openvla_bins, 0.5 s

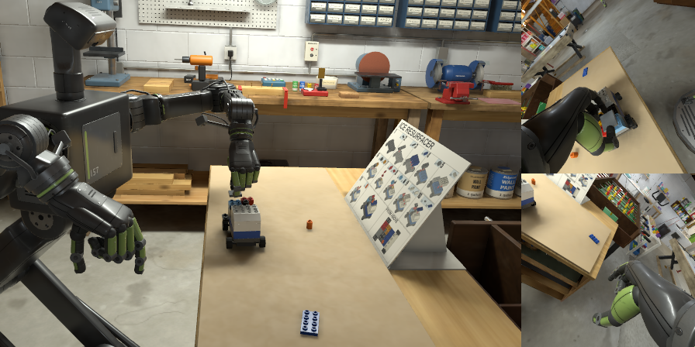R -227 139 713, -3 94 33, 100 2 4, 49, tips 15 3 125, 15 90 125, 6 43 74, -10 40 66, -22 39 59. L -65 54 1201, -8 94 33, -16 -34 93, 16, tips 17 -25 107, 17 -67 108, 7 -45 63, -10 -42 56, -22 -42 51. Base. Camera 563, 5 -94 -33

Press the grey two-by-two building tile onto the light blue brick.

128 128 128 128 128 128 130 128 128 128 128 128 128 128 128 128 128 128 128 128 128 128 127 137 130 127 124 130 2 128 128 128 128 128 128 128 128 128 128 128 128 128 128 128 128 128 128
